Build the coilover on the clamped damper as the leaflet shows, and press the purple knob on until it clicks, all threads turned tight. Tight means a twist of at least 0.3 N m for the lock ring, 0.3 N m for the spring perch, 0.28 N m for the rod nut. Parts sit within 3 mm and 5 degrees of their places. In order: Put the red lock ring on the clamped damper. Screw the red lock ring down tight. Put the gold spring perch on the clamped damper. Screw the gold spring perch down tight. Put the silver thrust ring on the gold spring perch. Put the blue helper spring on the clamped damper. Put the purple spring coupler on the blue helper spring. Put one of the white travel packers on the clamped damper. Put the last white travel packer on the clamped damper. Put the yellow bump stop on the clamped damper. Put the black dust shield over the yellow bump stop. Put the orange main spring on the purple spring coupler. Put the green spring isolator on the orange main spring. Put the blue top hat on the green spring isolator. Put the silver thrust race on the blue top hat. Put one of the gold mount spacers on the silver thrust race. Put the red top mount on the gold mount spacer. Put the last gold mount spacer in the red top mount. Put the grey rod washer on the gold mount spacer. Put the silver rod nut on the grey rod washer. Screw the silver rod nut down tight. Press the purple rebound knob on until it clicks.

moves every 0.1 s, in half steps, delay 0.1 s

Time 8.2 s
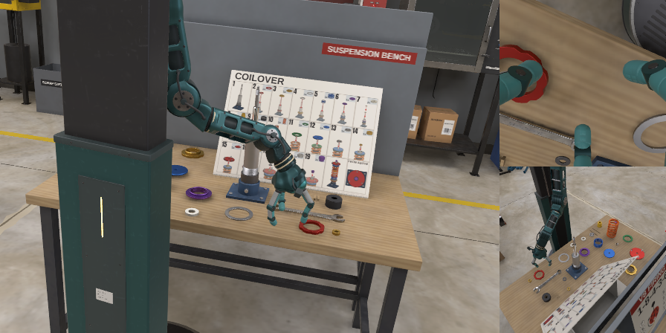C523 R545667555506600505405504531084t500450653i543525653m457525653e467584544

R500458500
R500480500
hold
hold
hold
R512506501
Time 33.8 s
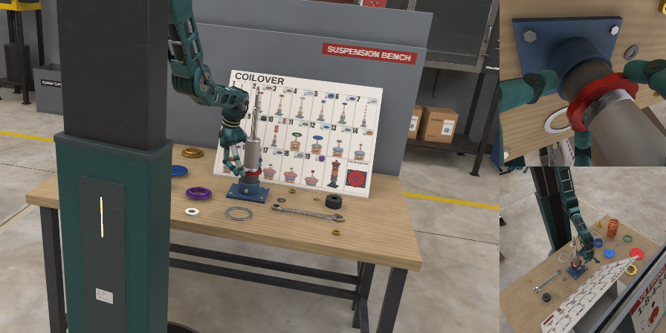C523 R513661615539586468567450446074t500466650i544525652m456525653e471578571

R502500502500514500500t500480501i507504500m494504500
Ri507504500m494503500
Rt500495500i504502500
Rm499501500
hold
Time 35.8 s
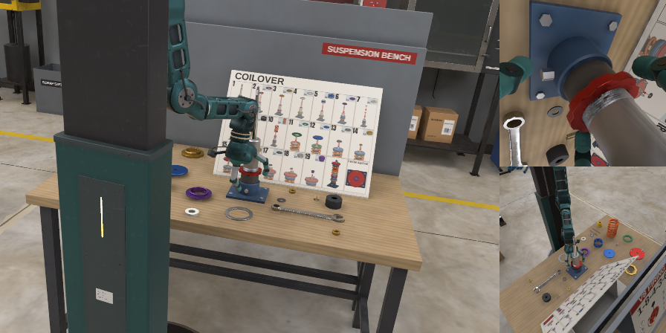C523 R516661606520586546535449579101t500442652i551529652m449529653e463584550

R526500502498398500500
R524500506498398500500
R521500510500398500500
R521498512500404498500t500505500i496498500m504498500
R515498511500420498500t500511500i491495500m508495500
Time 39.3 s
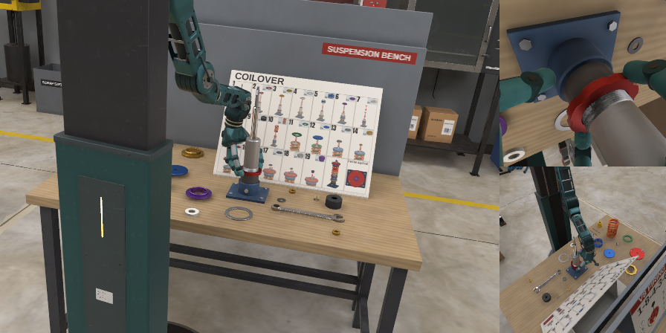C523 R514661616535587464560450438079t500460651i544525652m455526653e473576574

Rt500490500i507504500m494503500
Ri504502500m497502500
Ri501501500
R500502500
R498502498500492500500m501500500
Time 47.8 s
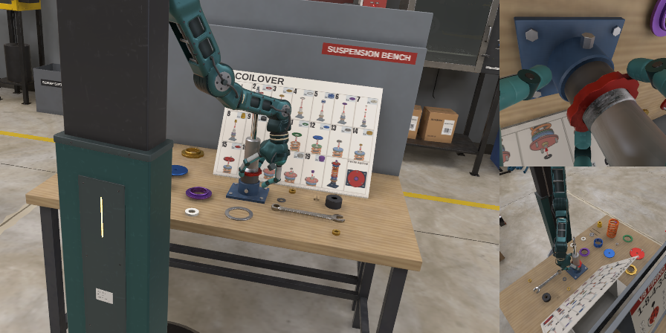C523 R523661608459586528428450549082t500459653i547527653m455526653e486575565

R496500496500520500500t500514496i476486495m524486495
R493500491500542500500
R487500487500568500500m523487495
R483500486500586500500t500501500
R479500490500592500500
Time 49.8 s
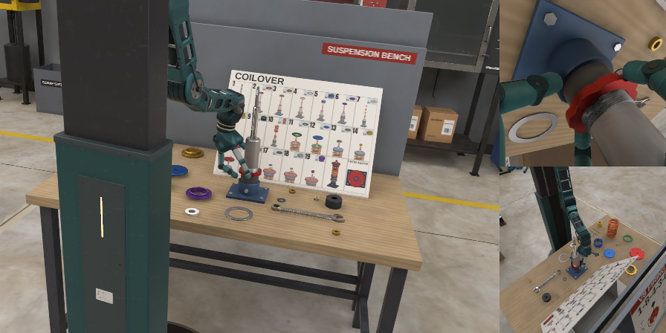C523 R512662613548586485582449474071t500470649i543525652m456525653e467581564

R508498517502570500500
R507498511502548500500
R504498504500524500500
R500498502
hold
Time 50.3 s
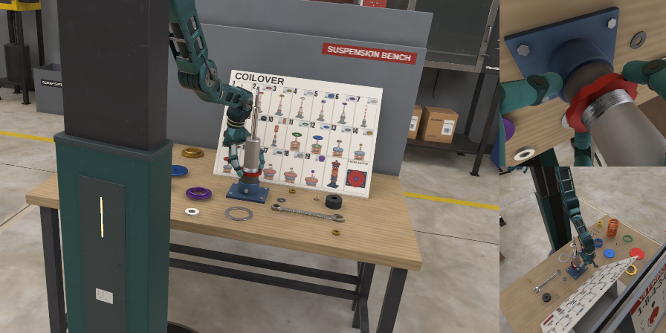C523 R514662616533587463558450435071t500470649i543525652m456526653e474576575

hold
Rt500499500i480489496m522487495
Rt500490503i489494499m513493498
Rt500478504i501501501m500500499
Rt500474503i507504500m494504500
Ri507504500m493504500
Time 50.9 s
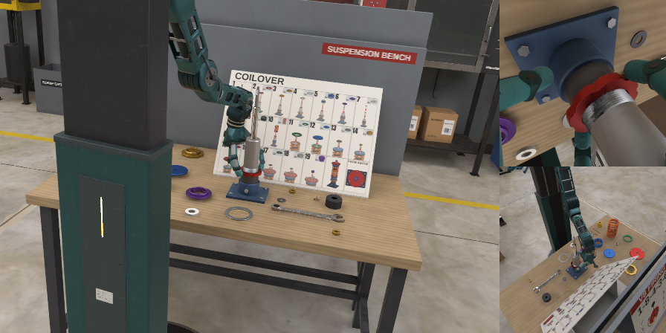C523 R514662616533587462557450435083t500456653i545526653m455526653e474576575

Ri507504499m494504500
Ri503502500m497502500
Ri501500500m500500499
Rm501500500
hold
hold
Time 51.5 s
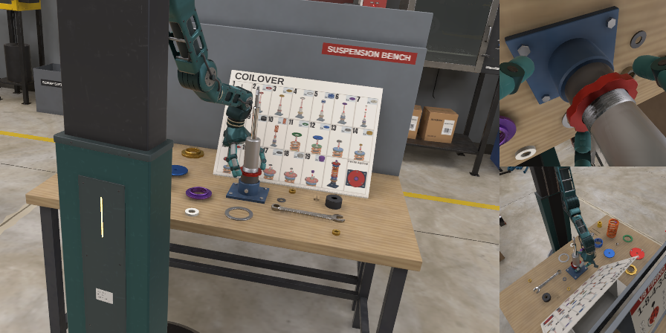C523 R514661616533587462557450435101t500442653i551530653m449529652e474576575

R496500496500482500500
R493502491500462500500
R489502485500434500500
R490500479500410500500
R490500473500398500500
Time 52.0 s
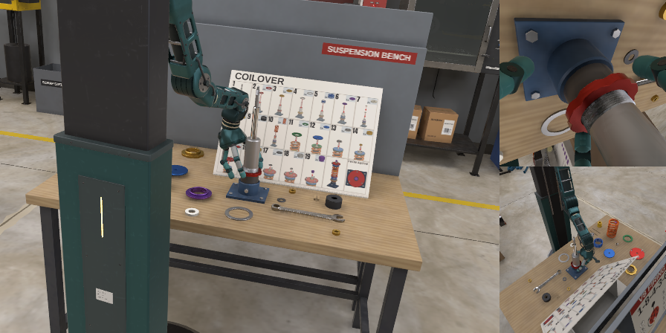C523 R512662614544587476576450459101t500442653i551530653m449529653e470579569

R494500473500396500500
R502500474500396500500
R506500476500396500500
R510500477498396498500
R514502479498398498500t500502500i498499500m502499500
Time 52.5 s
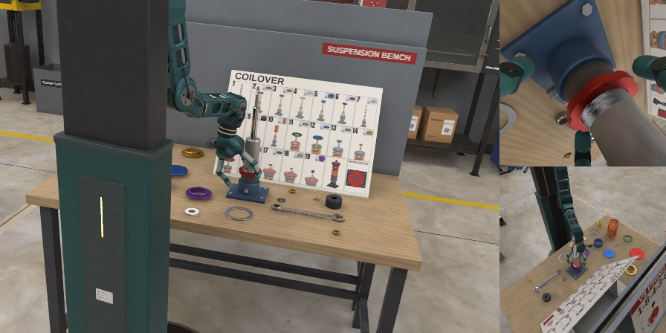C523 R512661609544587523577450539101t500442653i551529653m449529653e462584553

R513502485498412500500t500507500i493496500m507496500
R513500491500434500500t500511500i490494500m510494500
R508500497500462500500i490494500m510494500
R502500498t500510500i501500500m510494500
Rt500511500m499500500
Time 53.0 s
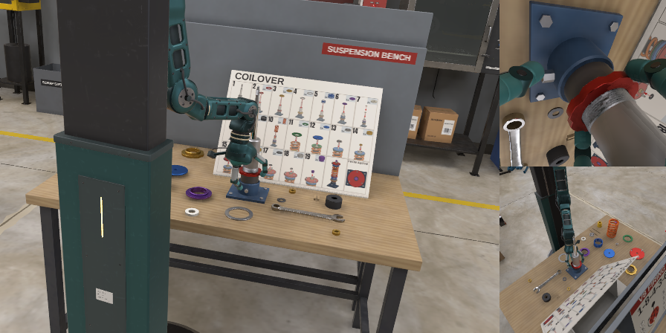C523 R515662606524586544541450576084t500452653i545526653m456525653e463584550

Rt500501500i498499500m502499500
Rt500503499i489494499m509495499
R496500504500512500500t500507497i481489497m518489496
R493500505500526500500t500514496i476486495m524486494
R489500509500550500500t500511497
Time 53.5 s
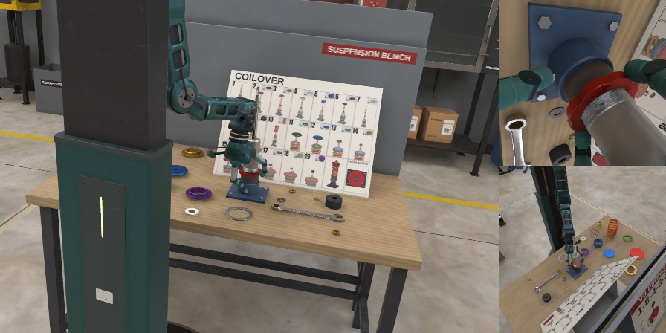C523 R515662606527586543546450573076t500463651i544525652m456525653e463584550

R485500513500572500500
R484500517500584500500t500501500
R488500519500586500500
R492500521500588500500
R494500524500586500500
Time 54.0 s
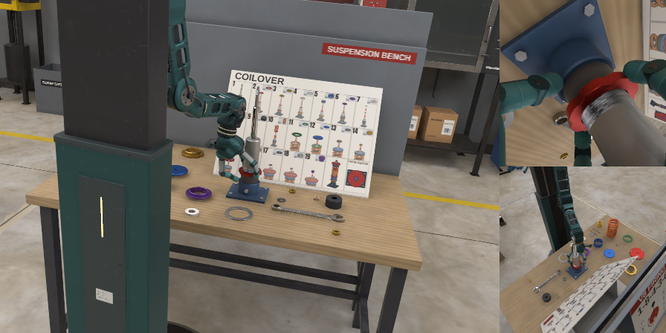C523 R512662610548586516582450528070t500470649i544525652m457525652e462584553

R498500524502586500500
R502500522502586500500
R506498523500586500500
R508498523500586502500
R510498519502574500500
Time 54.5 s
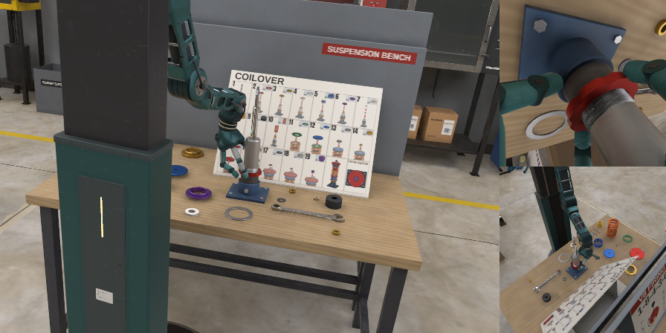C523 R512662614545586476577449461070t500470649i544525652m457525652e468580566

R509498513502560500500
R505498509502536500500
R502498504500514500500
hold
hold
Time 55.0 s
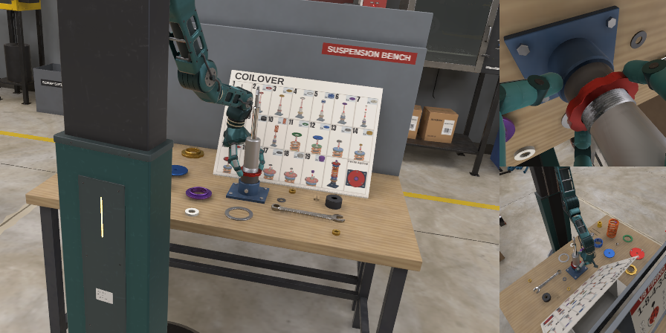C523 R514662616533587462557450435070t500470649i544525652m457525652e474576575

Rt500499500i479488496m523487495
Rt500492502i486492498m515491498
Rt500480503i498499500m502499500
Rt500474503i506504500m494503500
Rt500479502i507504500m493504500
Rt500489500i507504499m493504499
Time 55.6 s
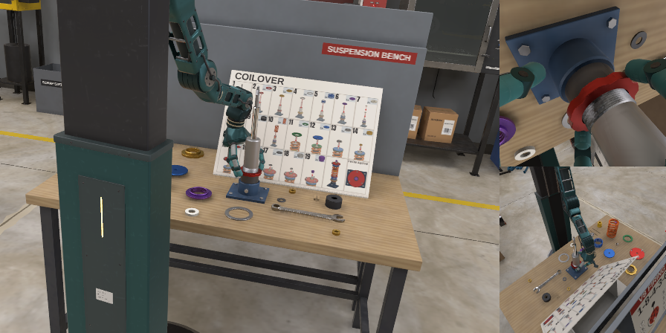C523 R514662616533587463557450435085t500453652i545526653m455526653e474576575

Ri504502500m496502500
Ri501501500m499500500
hold
hold
R500502500500498500500
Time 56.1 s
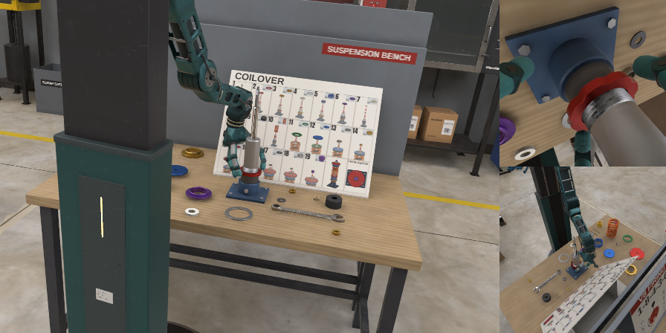C523 R514661616533587462557450435101t500442652i551530652m449530653e474576575

R496500498500484500500
R495500493500464500500
R490500483500434500500
R488500477500410500500
R490500473500398500500
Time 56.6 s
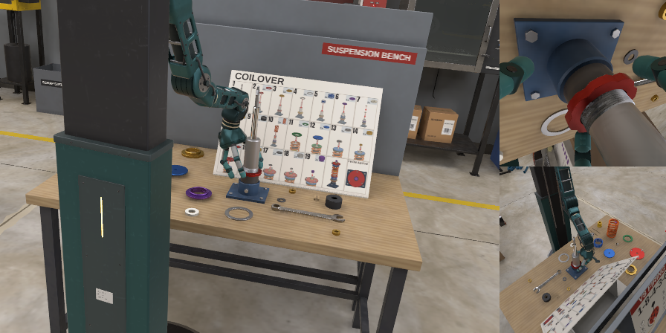C523 R512662614544587477576450459101t500442652i551530652m449529653e470579569

R496500474500396500500
R500500474500396500500
R506502476498396500500
R512502477498396500500
R514500479500400500500t500503500i497499500m502499500
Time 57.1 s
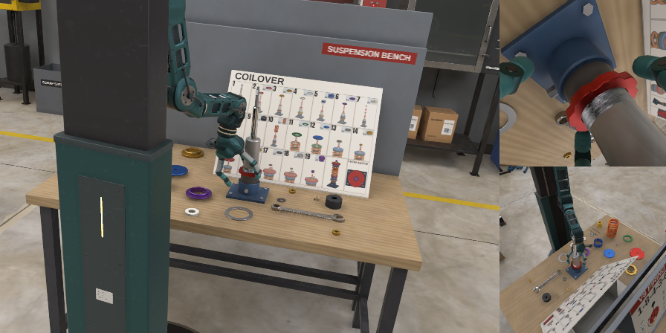C523 R512662609544587523577450539101t500442652i551529652m449529653e462584553

R513500485500414500500t500509500i493496500m507496500
R511500491500434498500t500512500i489494500m510494500
R506500497500462498500t500511500i490494500m510494500
R502500498498486500500t500511500i501500500m510494500
Rt500511500i501501500m499500500
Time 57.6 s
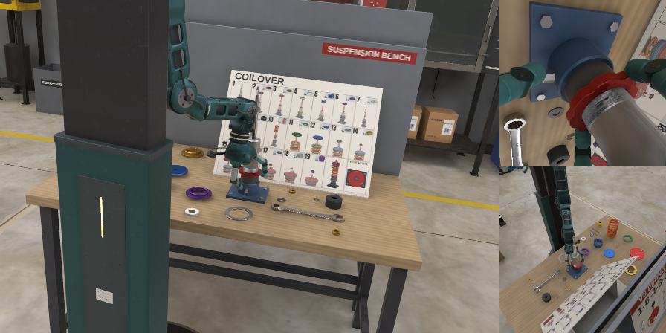C523 R515662606524586544542450576083t500454652i545526653m456526653e463585550

Rt500501499i494496499m505497499
Rt500504498i484491498m513493497
R496500504500510500500t500508497i477487496m522487495
R493500505500524500500t500511497i476486495m523487495
R489500509500548500500
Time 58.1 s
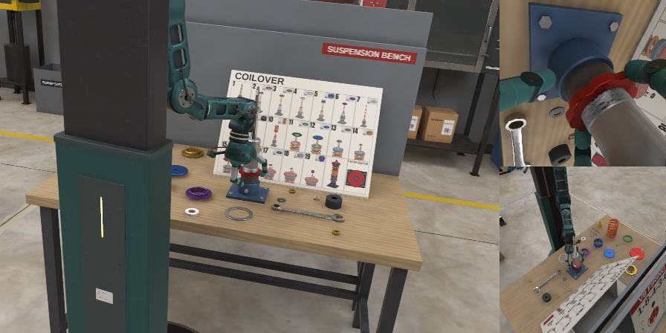C523 R515662606526587542545450574074t500466650i544525652m456525652e463584550

R487500513500572500500
R486500517500584500500i479488496
R490500519500588500500
R494500520500590500500m526485494
R498500520500592500500t500500501
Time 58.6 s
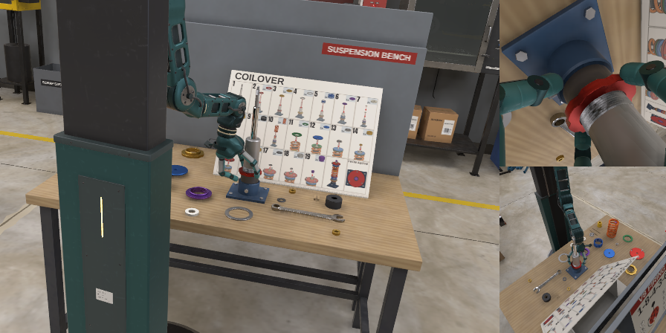C523 R512662610547587517581450531070t500471649i540523651m453527653e462584553

R500500518502592500500
R504500518502592500500
R506500519500592500500
R510500517500592500500
R515500511502582500500
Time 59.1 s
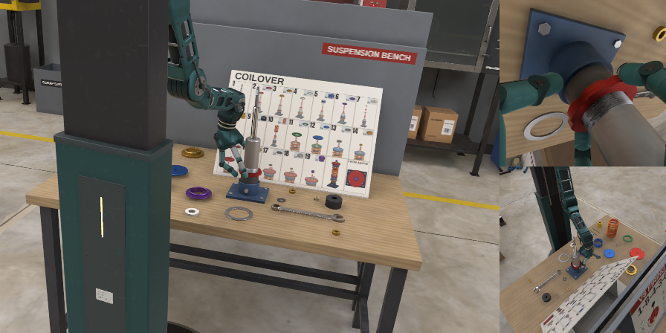C523 R512662615547586482581449470070t500471649i540523651m453527653e468580566

R511500507502568502500
R510500501500544500500
R507500491500522500500
R505500486
hold
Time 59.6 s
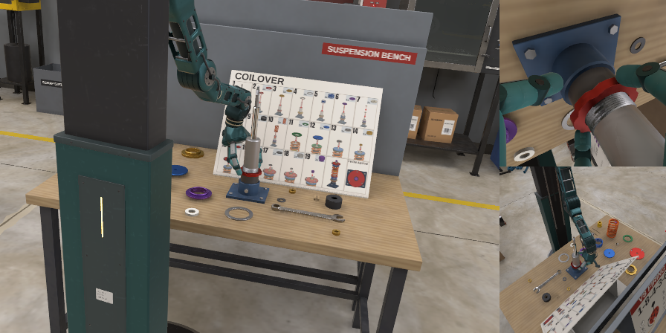C523 R513661618534587464559450437069t500471649i537522651m452528653e473575575

hold
Rt500497500i488493498m525486495
Rt500486502i499499501m513492498
Rt500475503i510506502m502499500
Rt500475503i513508502m498501500
Ri513508501
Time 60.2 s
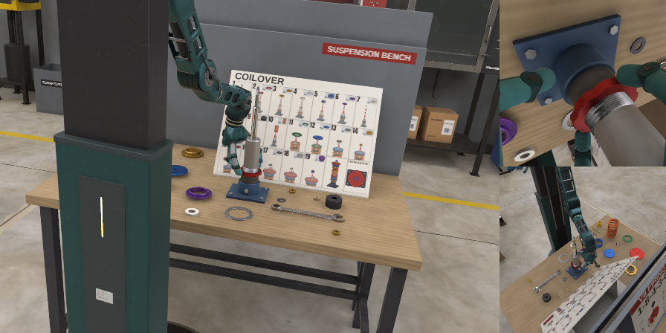C523 R513661618534587464559450436080t500458652i540523651m451528653e473576575

Rt500493500
R500500502i502501500
hold
hold
hold
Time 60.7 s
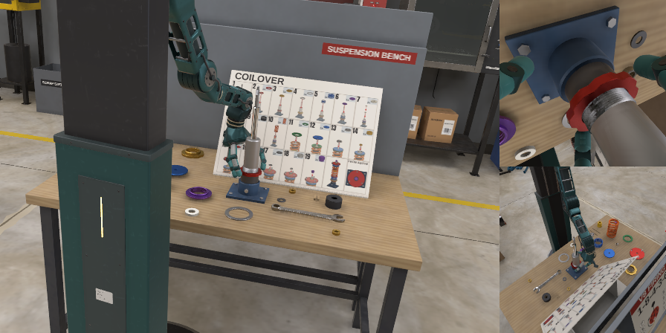C523 R513662616533587462557450435101t500442653i552530653m450529653e474576575

hold
hold
hold
R496500502500492500500
R490498503500484500500
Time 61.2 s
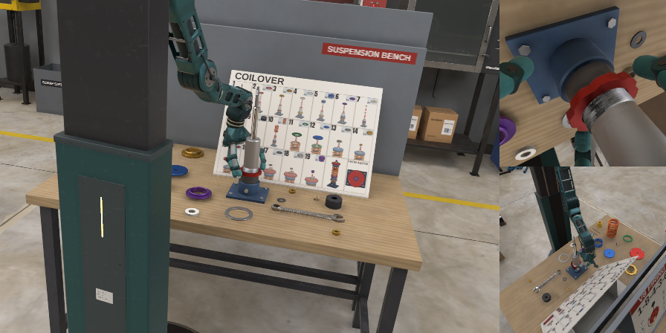C523 R514662616533587463557450435101t500442653i551530653m450529653e474576575

R475492512500482500500
R460486522500480498500t500501500i498499500m501500500
R445476527500480498500t500504500i495497500m504497500
R434468522498478496500t500501500i499499500m501500500
R427458505499470492500t500504500i495497500m505497500
